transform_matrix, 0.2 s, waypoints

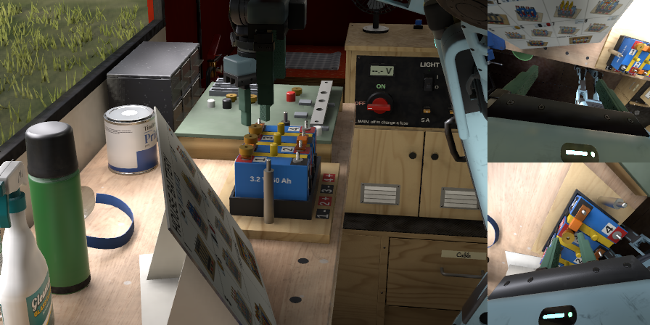R 458 -25 164, 0 1 -100, -70 -72 0, 33. L 375 339 345, 0 0 -100, 0 -100 0, 110. Base. Camera 228 1389 669, 16 -91 -39, -99 -17 -2
right matrix: 0.715 -0.699 -0.004 0.458 -0.699 -0.715 0.008 -0.025 -0.008 -0.003 -1.000 0.164; gripper: 0.033
left matrix: 1.000 0.001 -0.003 0.375 0.001 -1.000 -0.001 0.339 -0.003 0.001 -1.000 0.345; gripper: 0.110
base: 0.000 0.000 0.000

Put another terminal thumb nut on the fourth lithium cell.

right matrix: 0.745 -0.667 -0.004 0.460 -0.667 -0.745 0.008 -0.038 -0.008 -0.003 -1.000 0.185
left matrix: 1.000 0.001 -0.002 0.375 0.001 -1.000 -0.001 0.339 -0.002 0.001 -1.000 0.345
